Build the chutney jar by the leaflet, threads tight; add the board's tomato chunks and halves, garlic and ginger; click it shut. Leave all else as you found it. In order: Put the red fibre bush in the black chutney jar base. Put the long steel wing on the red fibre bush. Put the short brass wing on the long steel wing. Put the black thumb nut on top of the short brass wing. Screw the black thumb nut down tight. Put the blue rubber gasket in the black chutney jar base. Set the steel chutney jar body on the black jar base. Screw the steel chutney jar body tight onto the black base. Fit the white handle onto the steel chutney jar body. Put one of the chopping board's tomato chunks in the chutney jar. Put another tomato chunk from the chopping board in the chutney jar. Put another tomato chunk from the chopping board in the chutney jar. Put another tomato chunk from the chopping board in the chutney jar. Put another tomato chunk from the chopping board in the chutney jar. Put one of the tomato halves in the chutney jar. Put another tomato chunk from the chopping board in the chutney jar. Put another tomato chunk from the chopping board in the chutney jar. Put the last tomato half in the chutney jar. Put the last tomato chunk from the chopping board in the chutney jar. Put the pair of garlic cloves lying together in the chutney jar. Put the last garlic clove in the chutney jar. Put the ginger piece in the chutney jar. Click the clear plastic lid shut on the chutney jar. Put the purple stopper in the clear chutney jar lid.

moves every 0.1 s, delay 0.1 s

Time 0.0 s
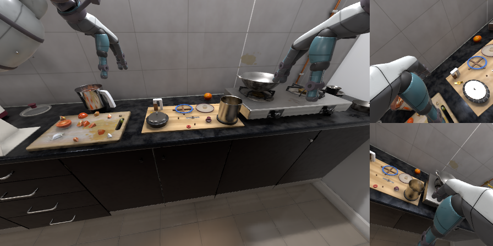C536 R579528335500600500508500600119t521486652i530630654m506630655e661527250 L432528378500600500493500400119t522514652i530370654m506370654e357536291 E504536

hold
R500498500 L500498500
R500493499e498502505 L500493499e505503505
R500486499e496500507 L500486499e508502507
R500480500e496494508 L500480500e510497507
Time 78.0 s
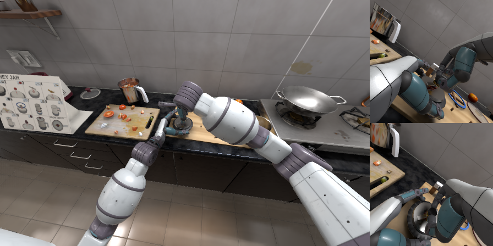C547 R500618367498600500524500597009t524537633i527577635m509555580e593603294 L497626363586531540537513408118t524497655i538348642m507369654e411653222 E510547

R501500499500506498500t500505499i500495499m500501499
R501500500t500503499i500497499
Rm500500501
Rt500504499i500496498m500500501
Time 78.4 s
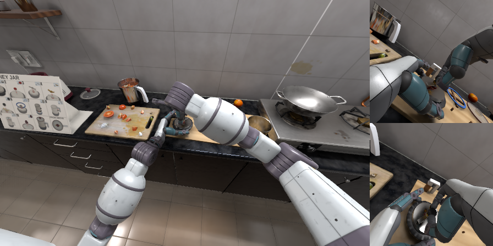C547 R500618367500600500529500596009t524537633i526577635m509556579e591603295 L497626363586531540537514408118t524497655i538348642m507369654e411653222 E510547

R501500500500499500500
R501500500500495500500t500501500i500499500m500500499
R501500500500491500500t500499500i500501500
R501500500500489500500e514495498
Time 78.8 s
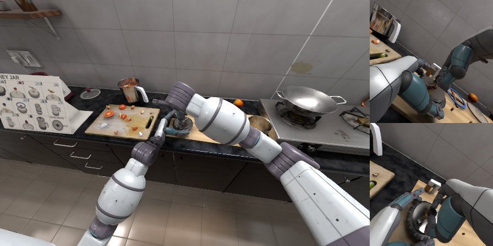C547 R500617367500600500521500598010t525536633i526578636m509555579e593602295 L497626363586531540537514408118t524497655i538348642m507369654e411653222 E510547

R500501500500488500500t500499500i500501500
R500500500500489501500t500499500i500501500
R500500499500490501500t500497500i500503500
R500500499500492501500t500496500i500504500
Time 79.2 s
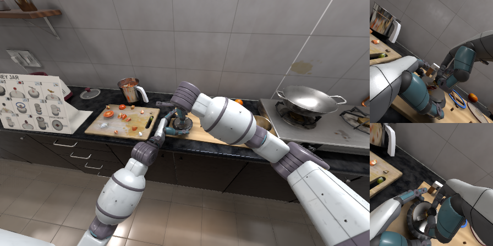C547 R500617367500600500506500600014t525534633i526581636m509555579e598601293 L497625363586531540537514408118t524497655i538348642m507369654e410653222 E510547

R500500500500494500500t500498500
R500499501500498500500
R500499501500501500500m500499506
Rm500498509
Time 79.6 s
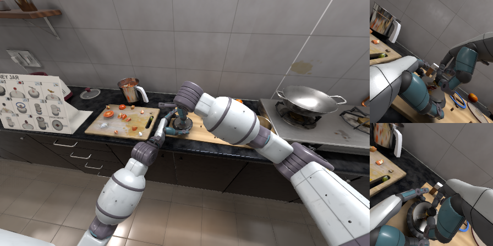C547 R500617367500600500503500600016t524533633i526583636m509555582e599600293 L497625363586531540537514408118t524497655i538348642m507369654e411653222 E510547

R500501501500501500500m500499511
Rm500500508
Rm500501505
hold
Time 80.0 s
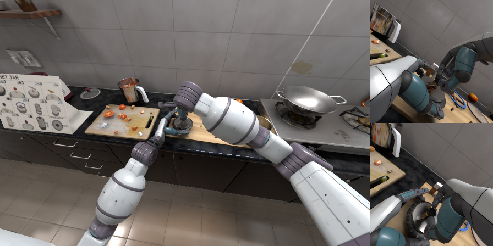C547 R500617367500600500504500600016t524533633i526583636m509554592e598600293 L497625363586531540537514408118t524497655i538348642m507369654e411653222 E510547

hold
R499500500m500500501
R498500499
hold
hold
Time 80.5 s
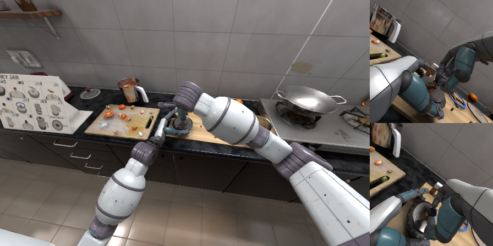C547 R500617367500600500504500600016t524533633i526583636m508554593e598600293 L497625363586531540537514408118t524497655i538348642m507369654e411653222 E510547

hold
Rt500504500i500496500
Rt500507500i501493500
Rt499510500i500495500
Rt500503500i500499499
